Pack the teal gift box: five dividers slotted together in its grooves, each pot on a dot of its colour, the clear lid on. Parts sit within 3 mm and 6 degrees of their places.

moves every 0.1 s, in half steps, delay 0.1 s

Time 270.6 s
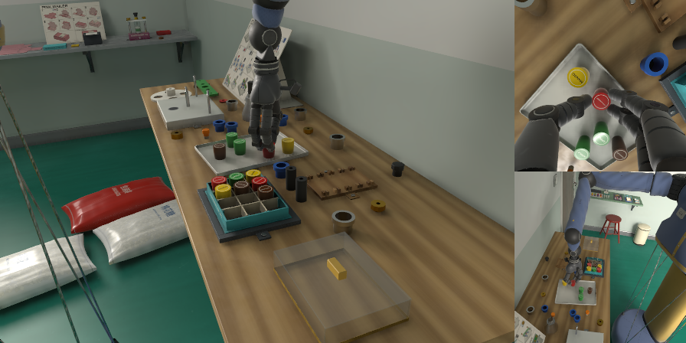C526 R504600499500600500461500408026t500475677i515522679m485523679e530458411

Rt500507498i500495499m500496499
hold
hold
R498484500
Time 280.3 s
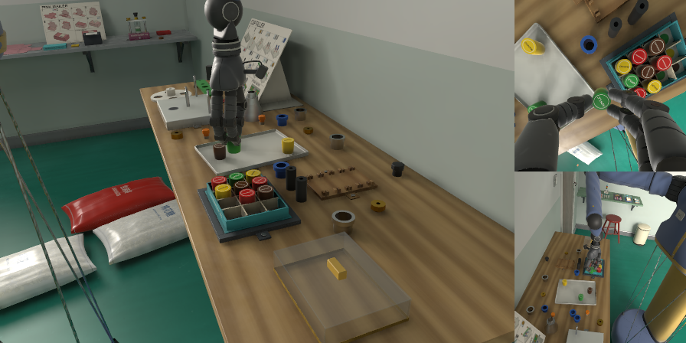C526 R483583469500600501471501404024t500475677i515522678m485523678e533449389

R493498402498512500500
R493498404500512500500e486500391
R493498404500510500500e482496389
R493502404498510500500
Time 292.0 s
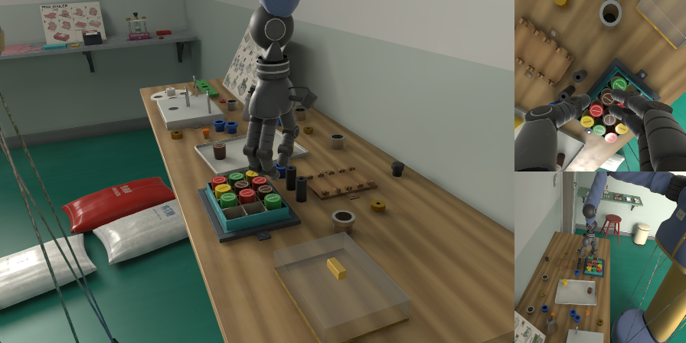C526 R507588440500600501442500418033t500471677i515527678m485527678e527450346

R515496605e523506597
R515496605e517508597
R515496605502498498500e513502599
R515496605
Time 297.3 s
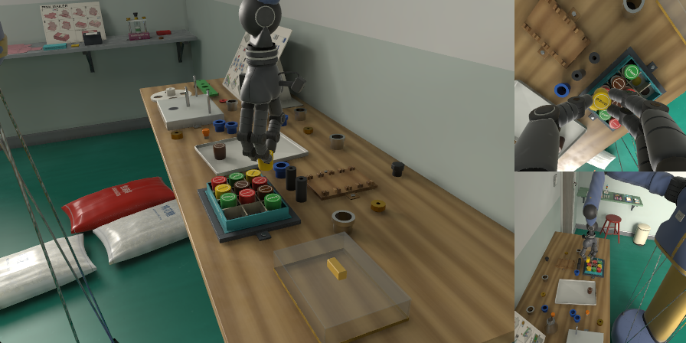C526 R501584445501600501453501412024t500476677i515523679m485523679e529447354

R473512410498496500500
R476524427498496500500e474510429
R486538459
R495544490
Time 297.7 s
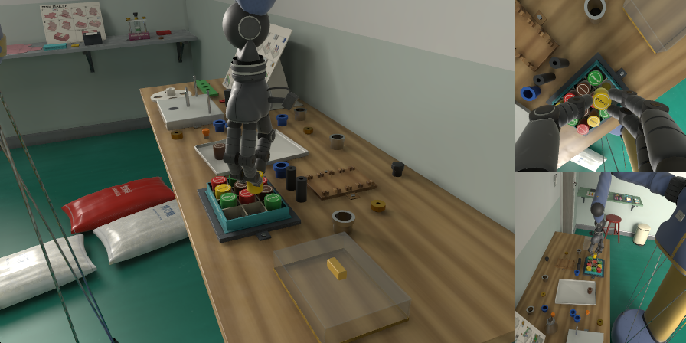C526 R495586425500600500457501410024t500476677i515523679m485523679e523449335

R498540502
R498526502
R496512500
hold
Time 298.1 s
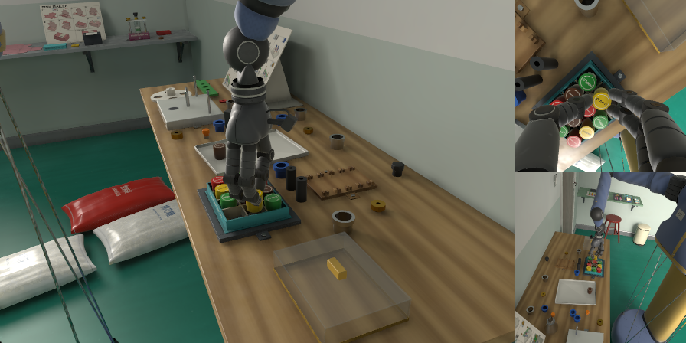C526 R495595424500600500457500410024t500476677i515523679m485523679e523453336

hold
R498496500
hold
R498502502
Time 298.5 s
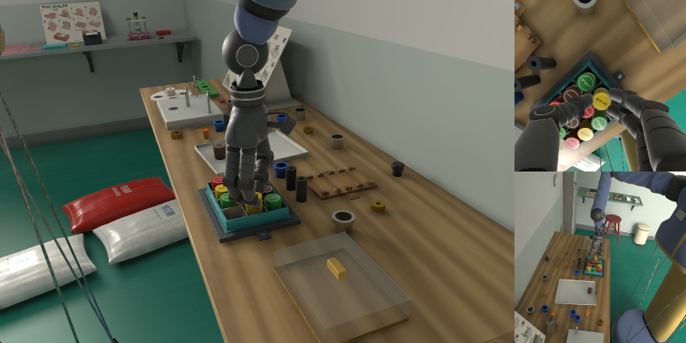C526 R495595423500600500457500410024t500476677i515523679m485523679e523454336

R498506502
R498508502
R498508502t500505499i500496499m500496499
R496506502t500502500i500499500m500499500
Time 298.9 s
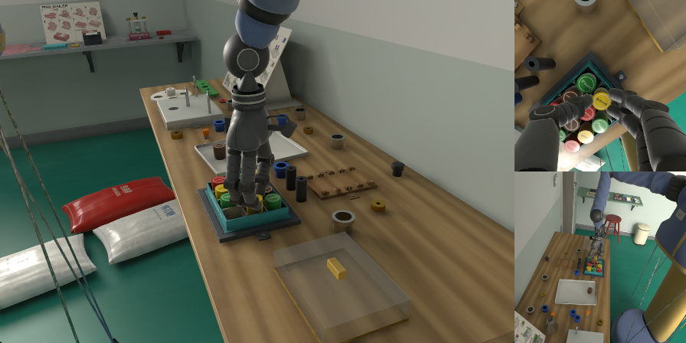C526 R495597424500600500457500410024t500476677i515523679m485523679e523455336

Rt500499500i500501500m500501500
Rt500498500i500502500m500502500
Rt500497500i500503500m500504500
Ri500503500
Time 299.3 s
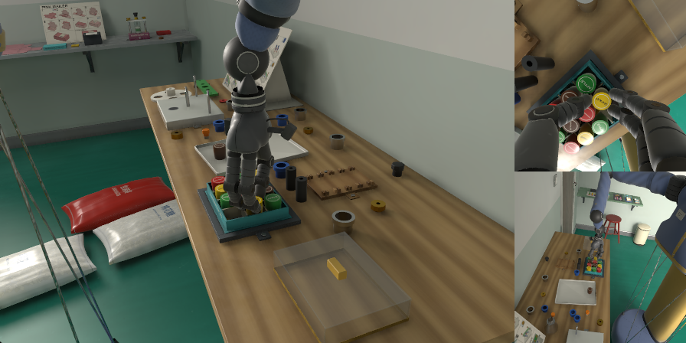C526 R495598424500600500457500410028t500474677i515525679m485524679e523455337

hold
hold
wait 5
R498474500
R496452504t500498500i500502500m500501500
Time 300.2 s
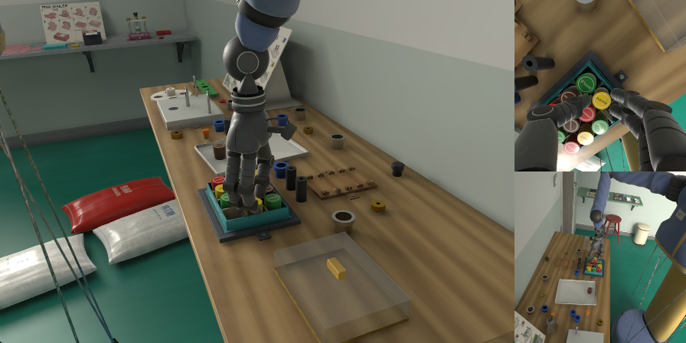C526 R495598424500600500457500410032t500472677i515527679m485527679e523454336

R489448527t500498499i500501499e509474511
R481456557500498500500t500499499m500500499e521480555
R474472585e533490590
R471488599e534500610
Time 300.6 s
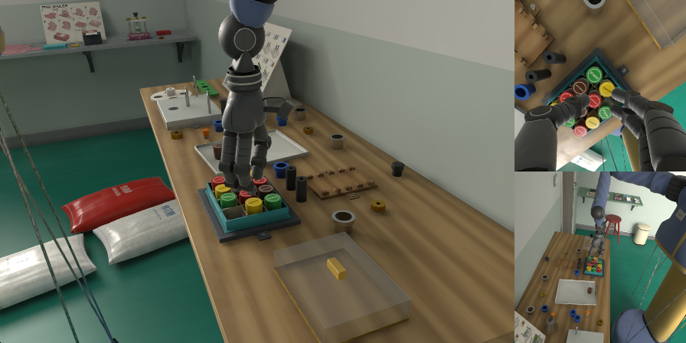C526 R493589430500600501457501410035t500471677i515528678m485528679e525451341

R467498602e530506620
R465498602500498500500
R467498600
R467496602500498500500
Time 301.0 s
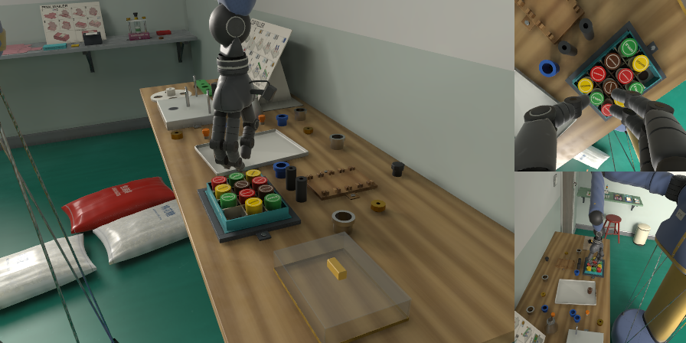C526 R487588451500600500458500409034t500471677i515528678m485527678e532451368

R467496602e506506612
R466498604502498500500e500506608
R466498604e495510604
R465498602500498500500e490510606
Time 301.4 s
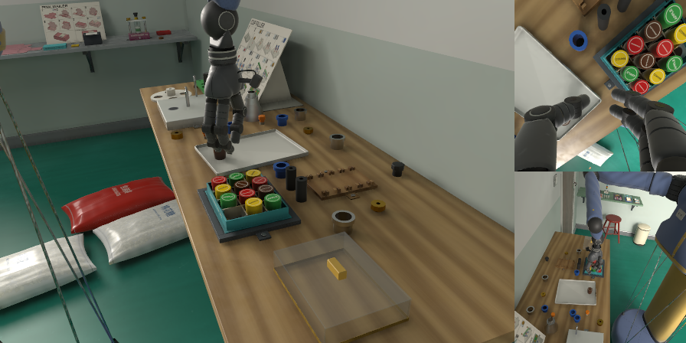C526 R480588474500600500459500409034t500471677i515528678m485527678e533453395

R467502600e487512601
R469512595e483520591
R478522567502498500500e485524561
R488526537
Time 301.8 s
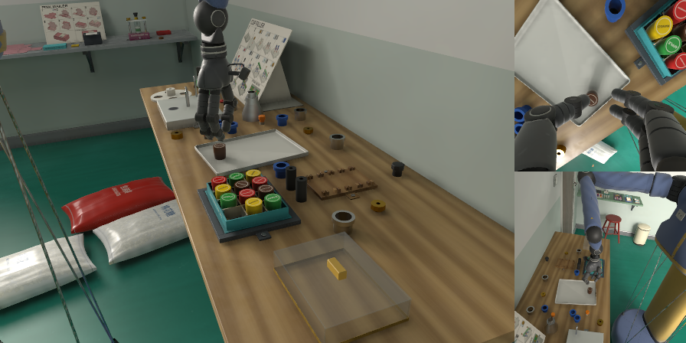C526 R473589495500600499460499408034t500471677i515528678m485527678e529456418

R493518512
hold
hold
hold
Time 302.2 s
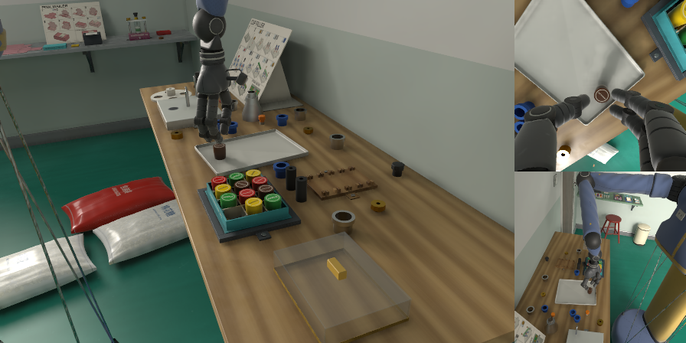C526 R472593500500600500461500408034t500471677i515528678m485527678e528459423

R496510502
R496522502
R498528500
R498526500
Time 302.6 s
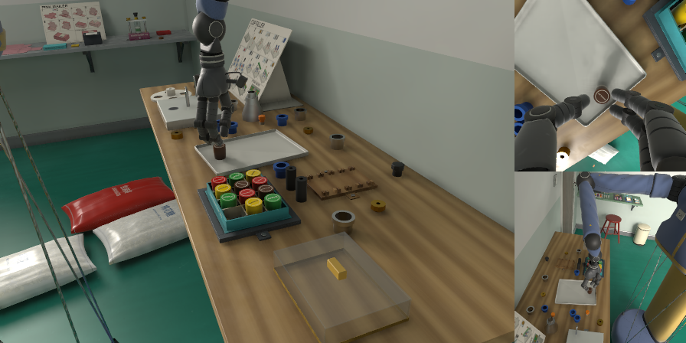C526 R471596500500600500461500408034t500471677i515528678m485527678e528461423

R496518500
R496508502
R498502502
hold
